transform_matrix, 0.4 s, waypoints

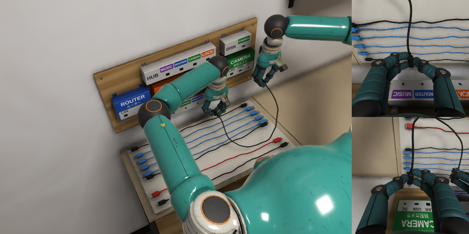R 483 -235 250, 10 -1 -100, -8 100 -2, 6, tips 0 -12 145, 12 11 147, -12 11 147. L 523 -47 149, 10 0 -99, 5 100 1, 6, tips 0 13 145, 12 -12 146, -12 -10 147. Base. Camera -198 363 980, 66 -23 -71, -42 -90 -11
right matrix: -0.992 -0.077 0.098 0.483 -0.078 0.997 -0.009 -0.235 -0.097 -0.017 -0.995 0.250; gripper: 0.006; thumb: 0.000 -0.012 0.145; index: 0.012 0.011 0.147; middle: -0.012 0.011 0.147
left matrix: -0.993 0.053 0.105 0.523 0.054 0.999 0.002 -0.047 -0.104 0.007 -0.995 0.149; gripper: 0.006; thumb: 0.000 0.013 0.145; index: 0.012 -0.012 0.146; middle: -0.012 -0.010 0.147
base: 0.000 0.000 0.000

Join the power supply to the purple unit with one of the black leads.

right matrix: -0.989 -0.113 0.100 0.499 -0.114 0.993 -0.009 -0.235 -0.098 -0.021 -0.995 0.258; gripper: 0.000; thumb: 0.000 0.006 0.137; index: 0.012 -0.003 0.140; middle: -0.012 -0.004 0.141
left matrix: -0.987 0.123 0.104 0.550 0.123 0.992 -0.006 -0.066 -0.104 0.007 -0.995 0.156; gripper: 0.000; thumb: 0.000 -0.004 0.137; index: 0.012 0.001 0.141; middle: -0.012 0.004 0.140
